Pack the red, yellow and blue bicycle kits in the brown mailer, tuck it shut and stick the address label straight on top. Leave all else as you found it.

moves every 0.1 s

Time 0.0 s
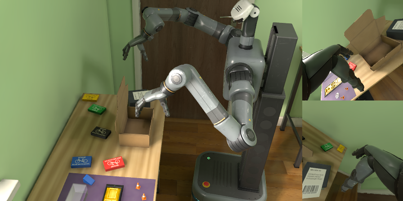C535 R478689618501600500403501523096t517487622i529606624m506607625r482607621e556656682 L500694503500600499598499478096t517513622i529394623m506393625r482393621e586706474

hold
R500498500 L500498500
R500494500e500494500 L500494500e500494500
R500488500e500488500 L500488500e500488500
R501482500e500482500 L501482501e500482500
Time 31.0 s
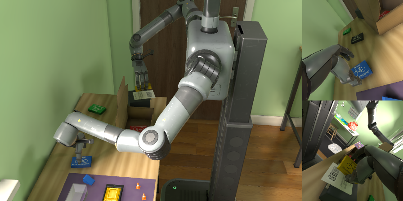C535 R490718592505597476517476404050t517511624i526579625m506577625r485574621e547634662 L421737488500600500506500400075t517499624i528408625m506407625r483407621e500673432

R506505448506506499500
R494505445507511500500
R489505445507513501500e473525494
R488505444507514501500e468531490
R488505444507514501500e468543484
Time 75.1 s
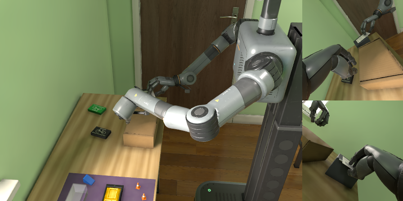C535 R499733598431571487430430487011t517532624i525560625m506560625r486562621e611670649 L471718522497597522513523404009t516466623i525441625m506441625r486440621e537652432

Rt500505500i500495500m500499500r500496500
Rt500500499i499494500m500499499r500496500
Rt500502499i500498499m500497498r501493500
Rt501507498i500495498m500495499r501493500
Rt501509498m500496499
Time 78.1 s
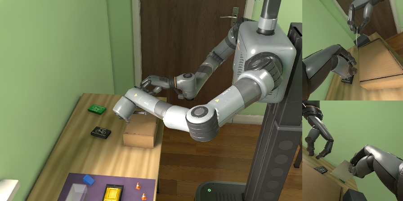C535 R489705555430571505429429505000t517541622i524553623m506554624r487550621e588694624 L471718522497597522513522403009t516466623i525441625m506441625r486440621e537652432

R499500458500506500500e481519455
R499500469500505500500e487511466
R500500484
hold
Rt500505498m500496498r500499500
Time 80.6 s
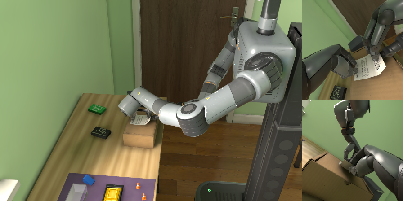C535 R497727538431571514430430514000t517540622i524553624m506554624r487549621e588703607 L475729541498597522510523403008t517465623i525441625m506441625r486440621e531658444

Ri500494498m500496498r500499500 L502505500500501500500
L501505500
Ri500493498 Lt501502501
hold
Rt501508497m500496498r500499500
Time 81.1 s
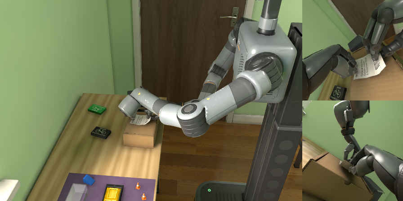C535 R497727538431571514430430514000t517540623i524553624m506553624r487548621e588703607 L475729541498597522509522403007t516464623i525441625m506441625r486440621e532659445

hold
R498500501 Lt501503502
Lt501504502
hold
hold
Rt500506498i500495498m500497499 Lt501505501
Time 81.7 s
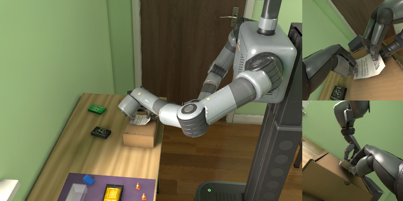C535 R497727538431571514430429514000t517540623i524553624m506553623r487547621e588703607 L475729541498597522509523403007t517464624i525441625m506441625r486440621e531659445

Rt500502500i500498500m500499500
Rt500499500i500501500m500501500r500501500
Rt500499500i500501500m500502500r500502500 Lt501505501
Rt500498500i500502500m500502500r500503500 Lt500506501
Rt500497500i500503500m500503500r500503500
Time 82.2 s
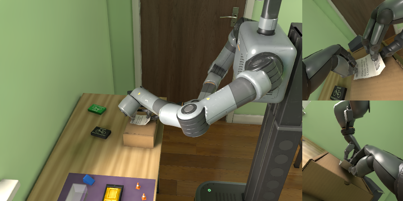C535 R497727538431571514430430514000t517538623i524554625m506555624r487549621e588703607 L475729541498597522509523403007t517465624i525441625m506441625r486440621e531659445

Rt500493500i501508500m500506500r499507500
Rt500490500i501509500m500508500r499509500
Rt500490500r499510500
Rt500492500m500503501r499509501
R501500500 Lt500506501
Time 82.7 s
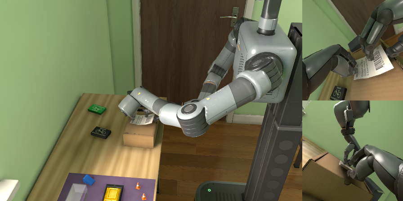C535 R497727538431571514430430514019t517528623i525563625m506563624r486560620e588703607 L475729541498597522509523403008t517465624i525441625m506441625r486440621e531659445

R509499498
R518498497t499498501m500501500r500501500
R522497496500500500500
R521497496t499499501
R514498497t499500500 Lt496506501
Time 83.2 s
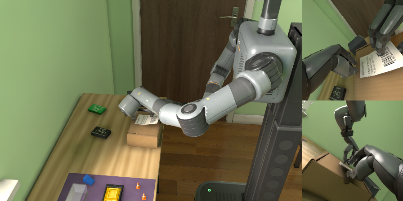C535 R503726537431571514431429514022t517525624i525564625m506564625r486564621e592704608 L476729542498597522509522403008t520465623i525441625m506441625r486440621e531659445

Rt499501500 Lt496506501
Rt500502500 Lt496506501
Rt500502500 Lt496506501
Rt500502500 Lt496506501
Rt500502500
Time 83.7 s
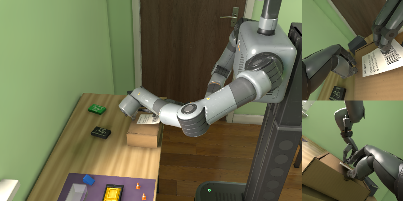C535 R506726536431571515431429514021t516527624i525564625m506564625r486564621e593704608 L476729542498597523509523403007t518465623i525441625m506441625r486440621e531659445

Lt496507502
R498501499
Rt500501499
hold
Lt497508502
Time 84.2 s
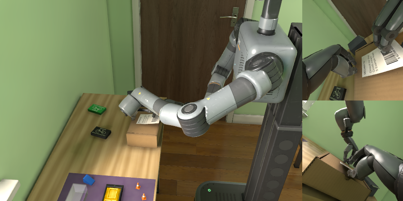C535 R505726536431571515431429514019t516529623i525564625m506564625r486564621e592704607 L476729542498597523509523403007t516464623i525441625m506441625r486440621e531659445

hold
Rt501500500 Lt497509501
Rt500503501i500495500m500495500r500495500 L499501497
R499501500 L499491495
Rt500504500i500495500m500495500r501494500 L498483487500499500500t498507501
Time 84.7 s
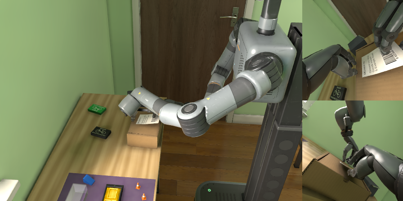C535 R505726536431571514430430514013t517531624i525560625m506561625r486560621e592704607 L476728541498597522509522403014t514471624i525441625m506441625r486440621e532658444

Rt500505500i500495500m500495500r501494500 L499482474500498500500t501498500
Rt500505500i500495500m500495500r501494500 L500486468500498500500t503494499
Rt500505500i499495500m500495500r500494500 L500491470500498500500t503494499e510491480
Rt500505500i500495500m500495500 L499495480e507493487
Rt500502499i500499499m500499499r500496499 L499498492e503498495
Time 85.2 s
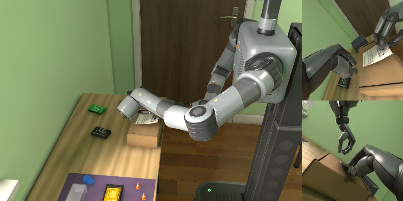C535 R505726536431571514430429514000t517537624i524554625m506554625r487552621e592704607 L475721527497597522513522403010t517467624i525441625m506441625r486440621e536653433

Rt501506498i500497498m500499499 Lt500499500e500501500
Rt501511495i500495497m500498498r500498500
Rt501512496i500494498
Rm500496499
Ri499494498m500496498
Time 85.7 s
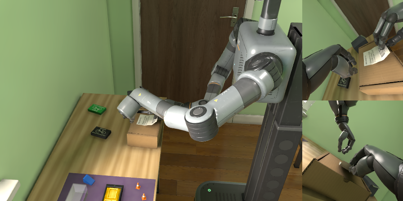C535 R505726536431571514430430514000t517540623i524553624m506554624r487549621e592704607 L475721527497598522512522403009t517466624i525441625m506441625r486440621e536653433

Ri499493497r500499500
hold
hold
hold
R501499500
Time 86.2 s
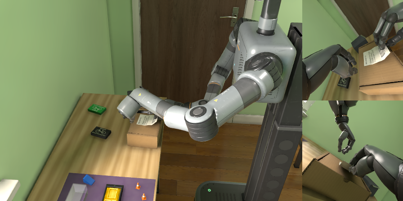C535 R505726536431571514430430514000t517540623i524552624m506553624r487548621e592704607 L475721527497598522512522403009t517466624i525441625m506441625r486440621e536653433

hold
hold
hold
R496491501
R490482502
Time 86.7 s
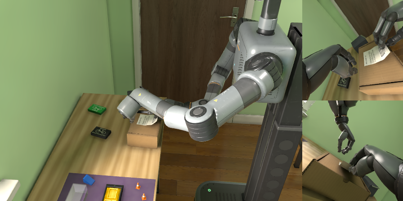C535 R505724536431571515430430514000t517540623i524552624m506553624r487548621e592704607 L475721527497598522512522403009t517466624i525441625m506441625r486440621e536653433

R486477503e489496501
R484476503e487496501
R483475503e488497500
R484476503e489497499
R484486503500498500500
